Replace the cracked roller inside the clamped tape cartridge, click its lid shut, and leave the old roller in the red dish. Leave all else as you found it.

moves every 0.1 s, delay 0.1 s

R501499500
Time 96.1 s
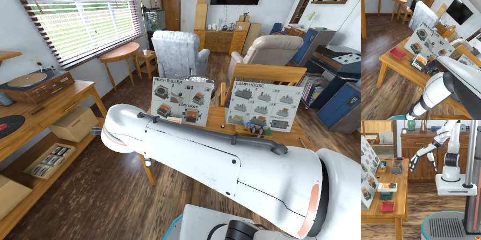C543 R475612329500600500521500598136t521485675i530648677m506649678r482650673l460647646e559533241

hold
Ri501500500m501500500r500485502l500497502
Ri503500500m502500500r501441491l502469509
Rm503500500r502416458l509424494
Ri503501500r503429424l511414454
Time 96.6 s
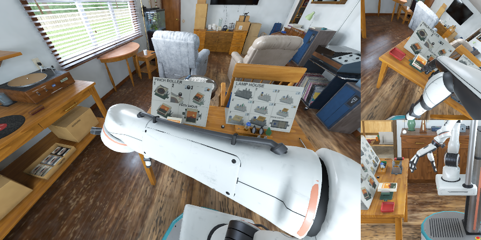C543 R475612329500600500521500598136t521485675i532648677m507649678r483608670l461627654e559533241

Rr501467434l506445432
Rr501494465l502484452
R501500500l499502479
Ri500499500r501501497l501501494
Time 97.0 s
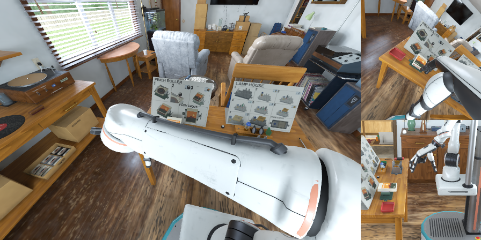C543 R475612329500600500522500598136t521484675i534648677m509649678r485556596l469554590e559533241

R502500504500497500500t500506502i500494501m500494500l501501495
R503501510500492500500t500511502i500489501m500488500
R505502515500487501500t500511501i500493499m500488500
R505503518500484501500t500509500m500495500
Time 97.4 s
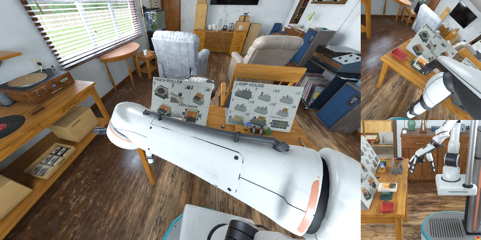C543 R476613332501600499513501599125t522492677i534637680m509640678r486557594l470555585e559533240

R506502520501483501500t500502499i500501498m500495500
R506502521501483501500i500501500m500499500
R506502521501483501500t500507501i500496501m500494500r500500498l500500498
R506502521501483501500t500502500i500499500m500499500r500499500l501500500
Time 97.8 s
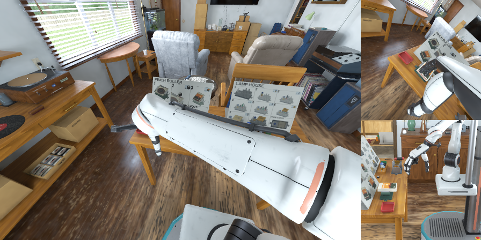C543 R477615341501600498487502599117t522497676i534636678m509635678r486557594l470555585e559534237

R506502521501483501500t500508501i500496500m500497500r500500499l501500499
R506502522502483501500t500498500i500501500m500501500r500500501l501500501
R506503522502483501500
R506502521501483501500i500501500r500500501l500500501
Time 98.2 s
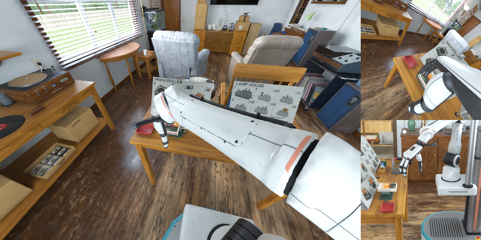C543 R479616350501600499461501592110t522502677i534633678m509633678r486557593l470555584e554533237

R506502521501483501500
R506502522501483501500
R506503521501483501500
R506503521500483501500
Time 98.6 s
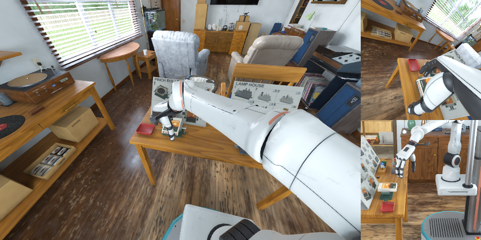C543 R481618359501600499438501579113t522500677i534633678m509634678r486557594l470555585e548532244

R506503522500483501500
R506503522500483501500
R506503521500483500500
R506503520501483500500
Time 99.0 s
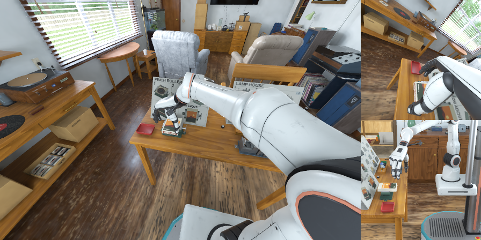C543 R483619368501600499420501559113t522500677i534634678m509634678r486557594l470555585e543532255

R505504520501483501500
R505505521500483501500
R506509520499483500500
R506515520500484500500
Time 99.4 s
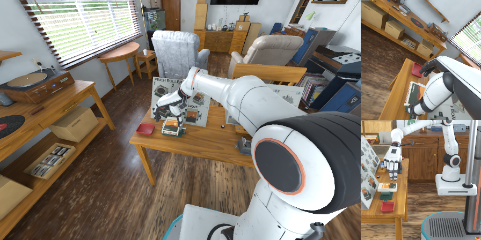C543 R485621378500600500407500536113t522500677i534634678m509634678r486557594l470555585e541534270

R504521515500488500500
R503525508500493500500
R502519502
R501508499
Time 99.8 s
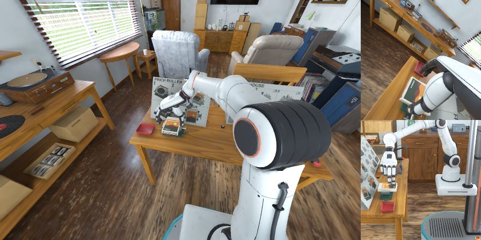C543 R486631383501600500402501520113t522500677i534634678m509634678r486557594l470555585e539539283

hold
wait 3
R501499499
R501498498
hold
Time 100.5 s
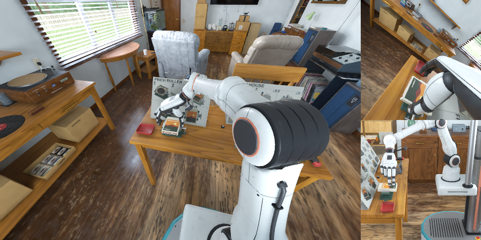C543 R486632383500600500402500521113t522500677i534634678m509634678r486557594l470555585e539539284

hold
hold
R500508498
R499516496
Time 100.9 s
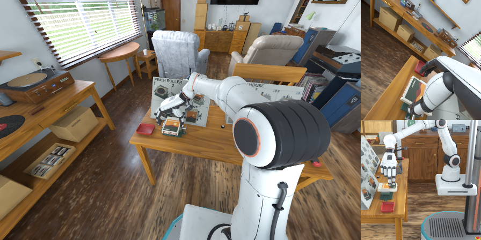C543 R486631383500600500402500521113t522500677i534634678m509634678r486557594l470555585e539539284

R499519496
R500516498500499500500
R501514499
R501512499500500500500
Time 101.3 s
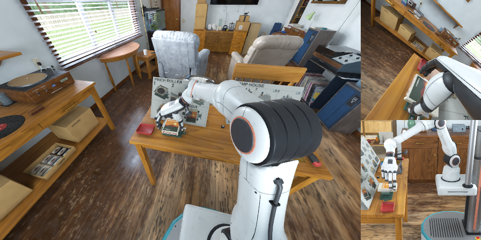C543 R486640382501600500402501520113t522500677i534634678m509634678r486557594l470555585e538540285

R501507498
hold
hold
hold
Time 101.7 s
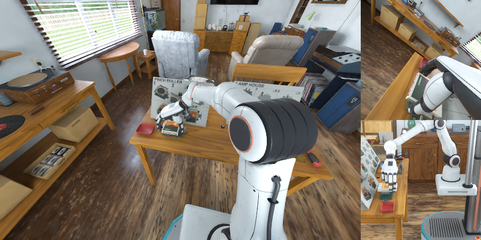C543 R486643382501600499402501520113t522500677i534634678m509634678r486557594l470555585e538540286

hold
Rt500503500i500496500m500494500
Rt500509500i500490500m500489500
Rt500509500i500489500m500488500
Rt500509500i500489500m500495500
Rt500498500i500501500m500499500
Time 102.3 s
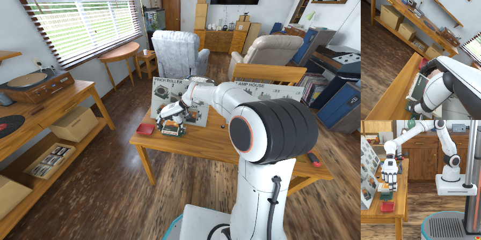C543 R486643382501600500402501520100t522505677i534627678m509627678r486557594l470555585e538540286

Rt500508500i500497500m500495499r500500498l500501498
Rt500519500i499491500m500490499r500500496l501500496
Rt501528499i499486500m500486498r500500496l501501496
Rt501526499m500486498r500500496l501501496
Rt501527498i499485500m500484498r500500496l501501496
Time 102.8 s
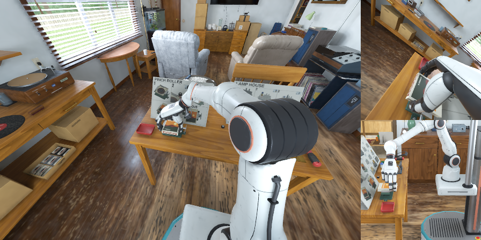C543 R486643382501600500402501520096t522509677i534625678m509625678r486557590l470556581e538540286

Rr500501496
Rr500501496l500501497
Rr500501496l500501497
R501496499
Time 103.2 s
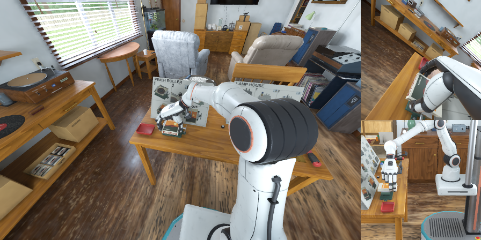C543 R486643382501600500402501520095t522509677i534625678m509625678r486558585l470557577e538540286

R501492499r499501496l500501497
R501489499
R501489499
R500488499r500502499l500501499
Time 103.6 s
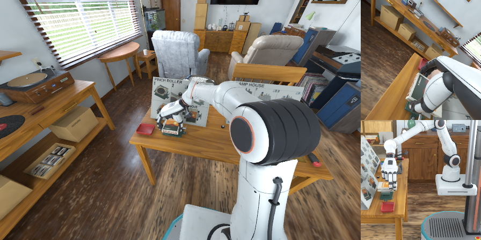C543 R486640382501600500402501520095t522508677i534625678m509625678r486558581l469559574e538540286

R500485499
R501487499
Rr499502499
hold
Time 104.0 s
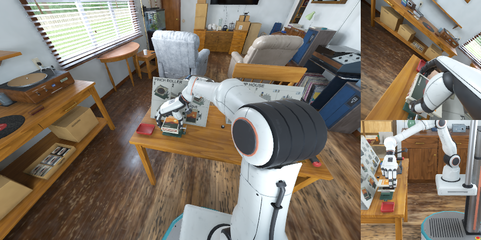C543 R486635382501600500402501520095t522508677i534625678m509625678r486560580l469560573e538539284

hold
hold
hold
R506487497
R514477495499500500500
